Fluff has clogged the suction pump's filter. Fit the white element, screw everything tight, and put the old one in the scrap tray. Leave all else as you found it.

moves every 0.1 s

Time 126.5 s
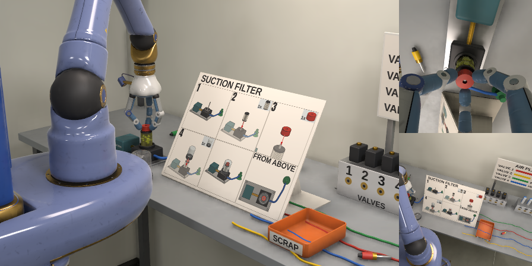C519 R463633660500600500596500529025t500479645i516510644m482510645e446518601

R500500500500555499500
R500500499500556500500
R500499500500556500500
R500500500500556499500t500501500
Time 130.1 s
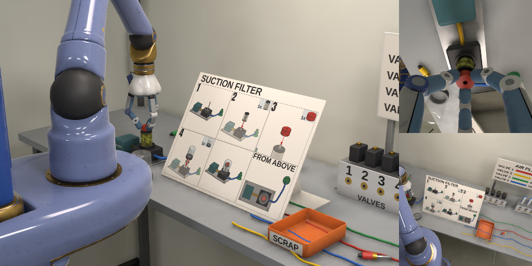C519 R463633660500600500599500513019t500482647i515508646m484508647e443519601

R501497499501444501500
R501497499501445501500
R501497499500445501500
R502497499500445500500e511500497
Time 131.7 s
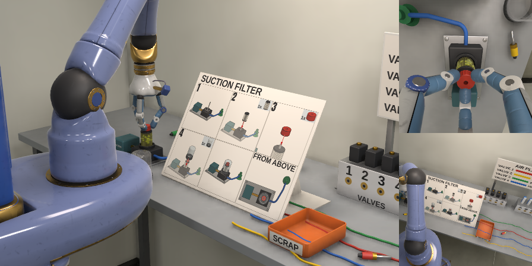C519 R463633660500600500405500468019t500483646i515508646m484509647e470522596

R500497500501445501500
R500497500501444500500
R500497500500444500500
R500497500500445501500
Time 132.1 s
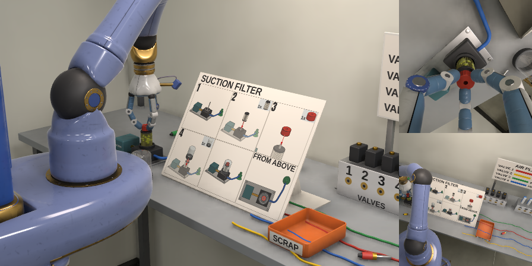C519 R463633660500600500461500408019t500483646i515509646m484509647e477525594

R500497500500449501500
R500497499501468500500
R500497499501489500500
hold
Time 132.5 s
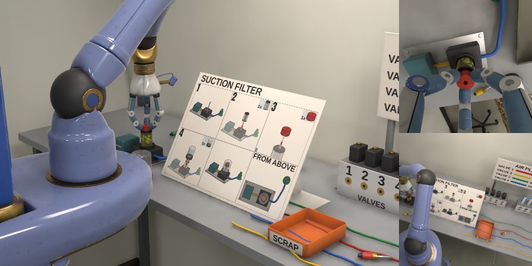C519 R463633660500600500499500400019t500483646i515508646m483508647e482528593

hold
Rt500507497i493496496m509495495
Rt500499500i500500501m501500500
Ri501501500m499500500
Rt500499500i501501500m499501500
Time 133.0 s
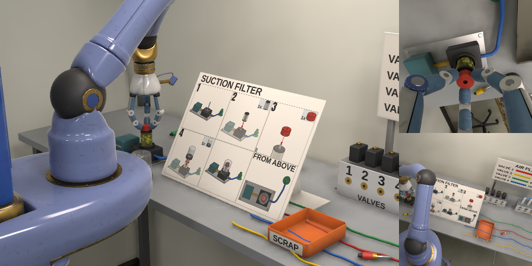C519 R463633660500600500498500400023t500480647i516509647m482509647e482527593

Rt500499499i502501499m499501499
Rt500498499m498501499
Rt500494500i505503500m496503500
Rt500495500m497502500
Rt500497500m498502500
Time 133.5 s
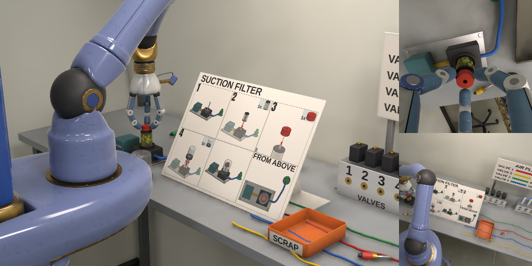C519 R463633660500600500498500400032t500475647i520512647m479512647e482527593

hold
R500500500500512500500
R500500500499534500500
R499500500499549500500
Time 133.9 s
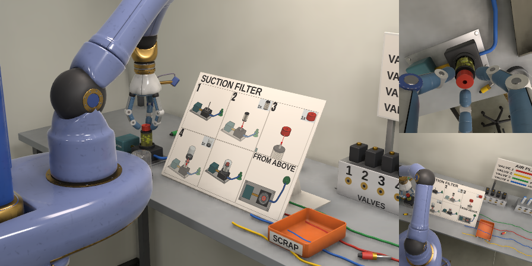C519 R463633660500600500475500403034t500475646i521512647m478512647e480526594

R499500500500553499500
R500500500500554499500
R500500500500555500500
R500500500500556500500
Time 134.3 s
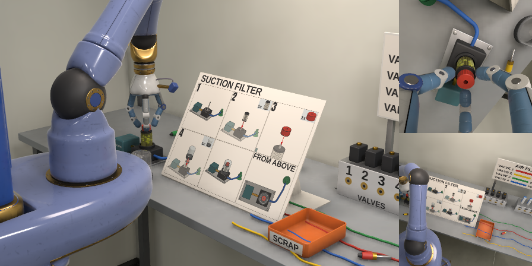C519 R463633660500600500412500452034t500475646i521513647m478512647e473523595

R500500500499555499500
R500500500499554499500
R500500500500554499500
R500500500500555499500
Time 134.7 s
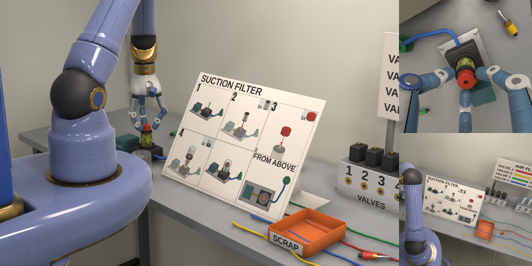C519 R463633660500600500405500532034t500475646i521513647m478512647e465520596

R500500500500555500500
R500500500500555500500
R501500499500554499500
R500500499500554499500
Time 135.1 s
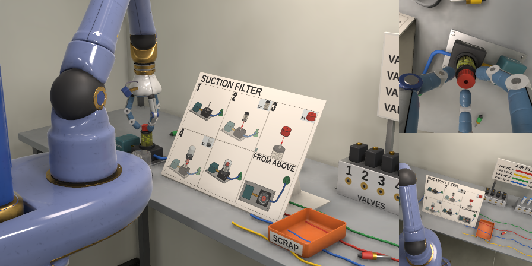C519 R463633660500600500460500592034t500475646i521513647m478512647e458519598

R500500500500555500500
R500500500500542500500
R500500500500520500500
hold
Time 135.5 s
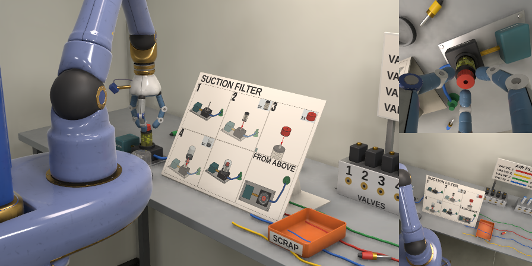C519 R463633660500600500517500599034t500475646i521513647m478512647e454518599

R500500500500500500500
hold
hold
Rt500504500i496497500m505498500
hold
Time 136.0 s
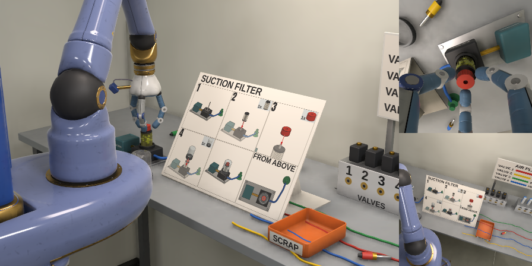C519 R463633660500600500518500598030t500477646i520511647m480512647e454518599

Rt500504500i495497500m505497500
Rt500504500i495497500m505497500
Rt500504501i498499500m505497500
Rt500504500i500500499m505497499
Rt500502499i494497498m504497498
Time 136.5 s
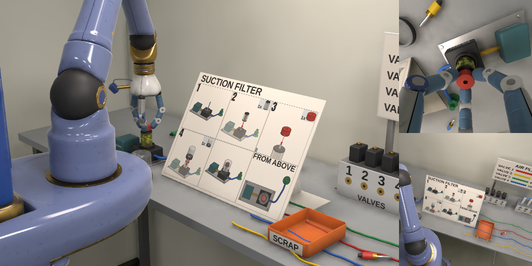C519 R463633660500600500518500598022t500481647i518510647m485509647e454518599

Rt500507496i488493494m510494494
Rt500508495i485492493m512493493
hold
R501499499500488500500i487493494
R500499500500466500500t500508497
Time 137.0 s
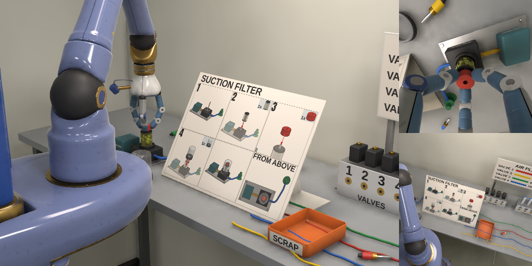C519 R463633660500600500504500600020t500481646i516509647m485508647e454518599

R500498500500450500500
R500498500500445501500t500509496i486492493m513493493
R500498500500446501500t500511495i485491492m515493492
R500497500500445500500t500512494i483491490m517492490
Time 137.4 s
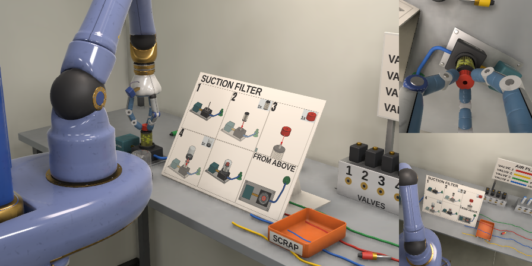C519 R463633660500600500430500571019t500482646i516508647m485508646e461519597

R500498500500445500500i483491491
R500499500500445501500m516491491
R500499500500444501500
R500499500500445500500
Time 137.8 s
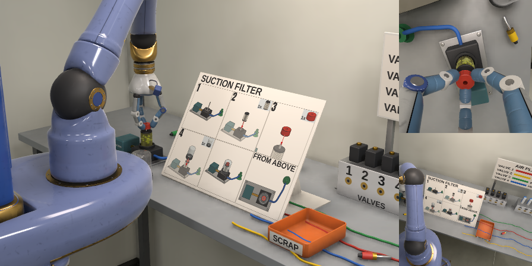C519 R463632660500600500400500496019t500482646i516508647m485508646e468521596

R500500500501446500500
R500500500500445501500
R500500500500445501500
R500500500500446501500
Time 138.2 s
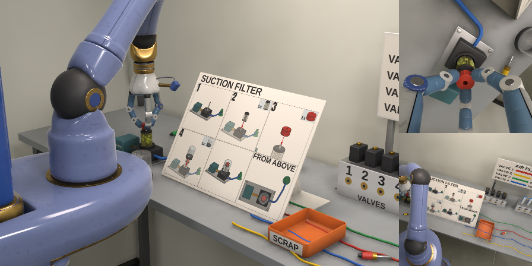C519 R463633660500600500435500424019t500482646i516508647m485508646e475524595

R500500500501445501500
R500500500501445501500
R500500501501457500500
R500500501500480500500
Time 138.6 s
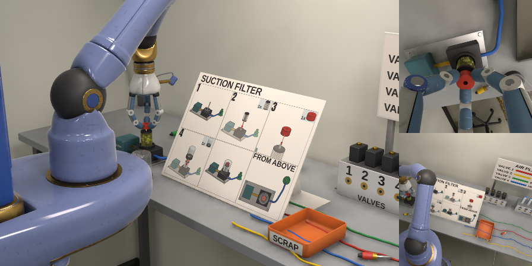C519 R463633660500600500495500400019t500482645i516509647m485509646e482528593

hold
hold
R500490500500507500500t500510495i484492491m516492491
R501481502500514500500i483491491m517491491
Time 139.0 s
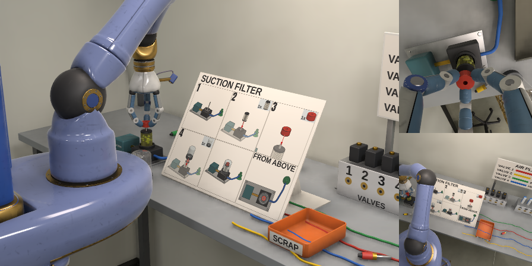C519 R463630661500600500493500400019t500482645i515509647m485509646e482527593

R505480508500521500500t500511495
R510485516500527500500t500510496i485492492m515492492
R516498528500530500500t500511496i483492491m517491491
R521511536500530500500t500511495
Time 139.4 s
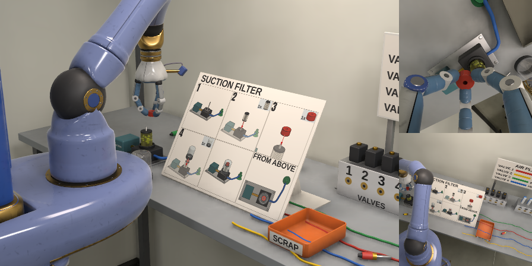C519 R468626670499600500454500411019t500482646i515508647m485508646e479528595

R522523537500529499500
R521532535500529499500
R518540530500530499500
R515544524501529499500
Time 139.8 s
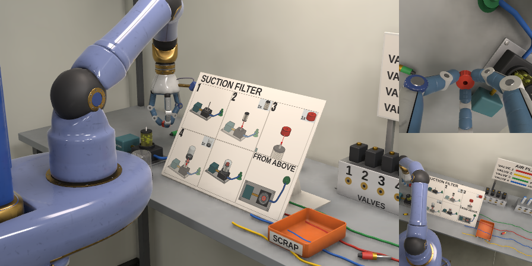C519 R477641684499600499421499439019t500482646i515509647m485508646e479543609

R510545515501525499500
R505542507501519499500
R501530503501511499500
R500518500
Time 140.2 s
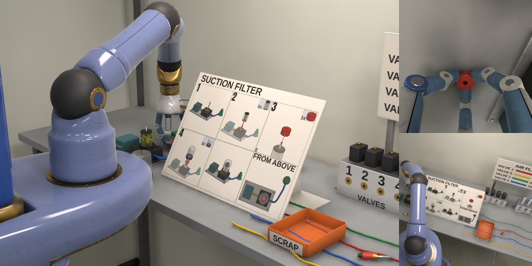C519 R479656687499600499408499460019t500482646i515509647m485508646e478555615

R500508499t500509496i486493493m515493492
Rt500507497i488494494m513494493
R500501500t500508497i487494494
Rt500509496i485493493m515493492
Rt500507497i488494494m512494494
Rt500503499i496498498m504498498
Rt500499500i501500500m499500500
Rt500498500i501501500m499501500
Rt500498500i501501500m499501500
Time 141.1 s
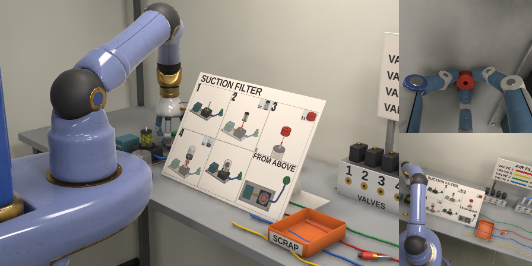C519 R479657687500600500408500460023t500480646i517510647m483510647e478555615

Rt500498500i502501500m498501500
Rt500495500i506504500m494504500
Rt500489500i512507500m488507500
Ri514508500m486508500
Rt500492501i512507500m488507500
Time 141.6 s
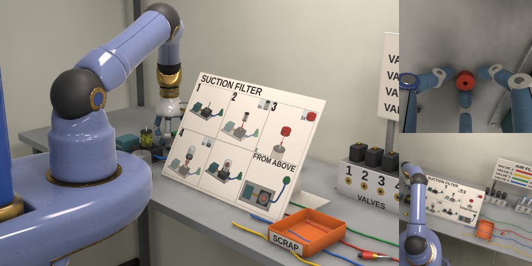C519 R479657687500600500409500460044t500470646i526515646m474515646e478555616

Rm492505500
Rm495503500
Rt500499500i500500499m499501500
Rt500505499i492496499m507496499
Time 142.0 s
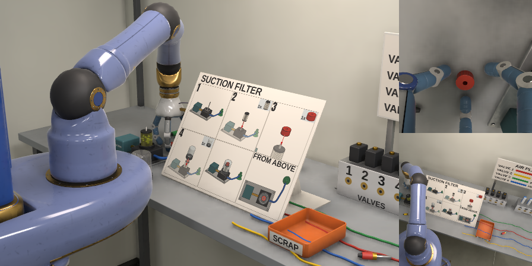C519 R479657687500600500409500460056t500468646i533519646m467519646e478555615

Rt500510497i486492496m515491496
Rt500513496i483490495m518490495
R500498500i486492496m514492496
R500491500t500491503i507504504m493504504
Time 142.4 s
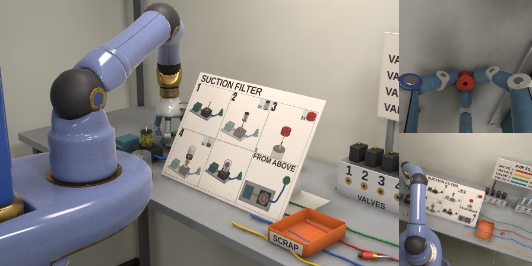C519 R479657687500600500409500460026t500479643i519511642m481511642e478555615

R499481499500501500500t500487504
R498468496t500488503i511507504m489506504
R496458493500502500500t500496501i505503501m496502501
R491457485500502500500i501501500
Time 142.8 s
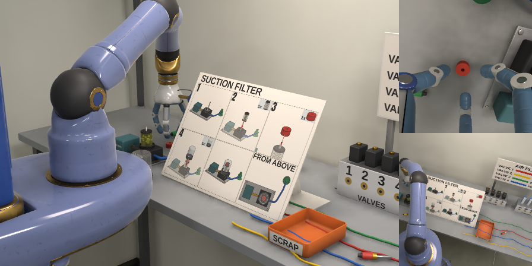C519 R478644685500600501408500461048t500467647i528516647m472516647e477546612

R486459477499502500500
R482465469499502500500
R480473464499502500500
R477483462499502501500
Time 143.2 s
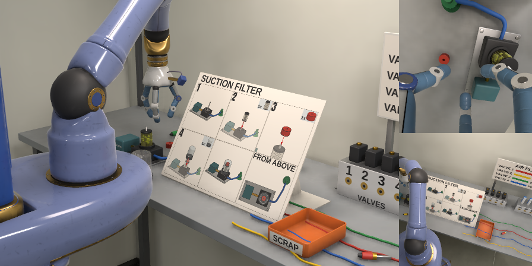C519 R471629673501600501407501464048t500468647i528516647m472516647e474529601

R478492464499502501500
R484498473499502501500
R489501482499502501500
R495505491499502500500
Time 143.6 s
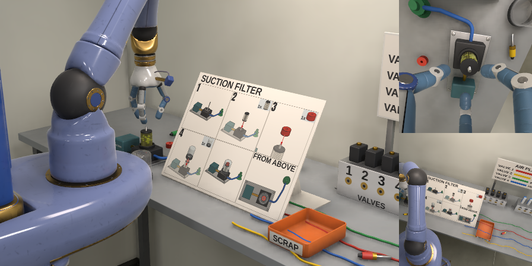C519 R463628661500600501406500467048t500468647i528516647m472516647e471520593

R498510497499502500500
R500519500
R501525500500501500500
R500523500500501500500
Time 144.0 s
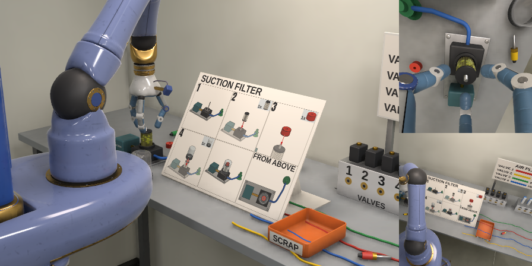C519 R463635660500600500405500469048t500468647i528516647m472516647e471523596

R499516500
R500508500
hold
hold
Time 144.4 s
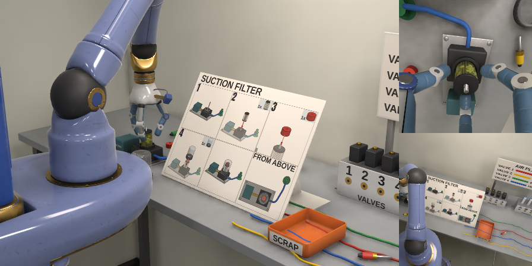C519 R463640660500600500405500469048t500468647i528516647m472516647e472525598

hold
Rt500506500i495497500m505497500
hold
Rt500506500i495497500m505497500
Rt500506500i495497500m505497500
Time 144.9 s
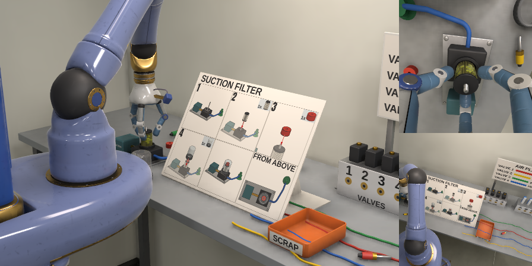C519 R463640660500600500405500469038t500473647i523514647m477513647e472525598

Rt500506500i495497500m505497500
Rt500506500i495497500m505497500
Rt500501500i499499500m505497500
Rt500505498i494496497m507496497
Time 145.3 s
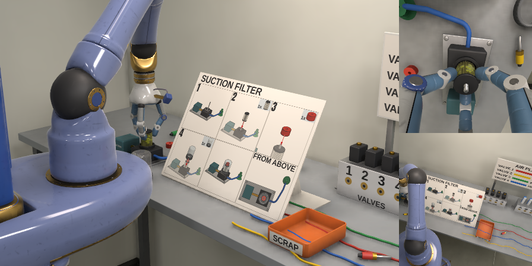C519 R463639660500600500405500469030t500478647i520512648m481511648e472525598

Rt500510495i487492493m513493493
Rt500515493i482490490m517490490
R500495500500502500500i483490491
R500485500500504500500
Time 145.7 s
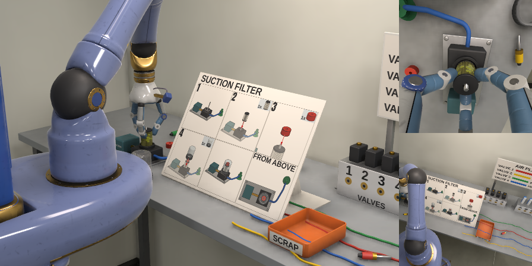C519 R463638660500600500404500471027t500479647i519511646m482511647e472525598

R500472500500507500500i484490492
R500459500500510500500
R500456499500512500500
R500459498500512500500
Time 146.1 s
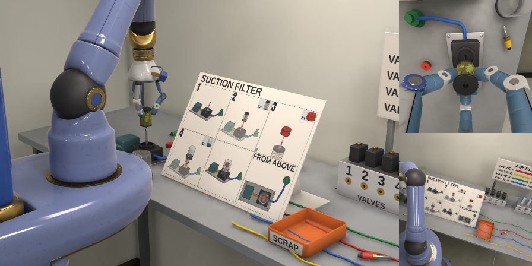C519 R463621660500600501401500486027t500479647i519511646m482511647e468518591

R502471493499512500500
R505486483499512500500
R510495471500512500500
R514498459500512501500
